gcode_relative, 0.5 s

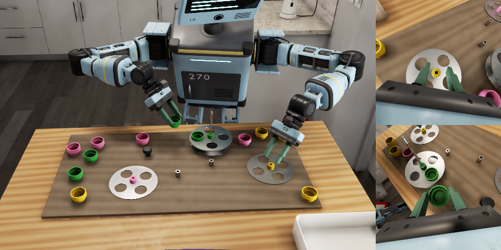R 425 -118 116, 26 61 -75, 91 -41 -1, 49. L 556 253 68, 50 -44 -74, -65 -76 1, 40. Base. Camera 1614 87 920, -82 -10 -57, -12 99 -1

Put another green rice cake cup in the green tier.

T1 G91 G1 X-32.3 Y98.7 Z-13.8 A-0.4 B-0.2 C-8.2 S45.3
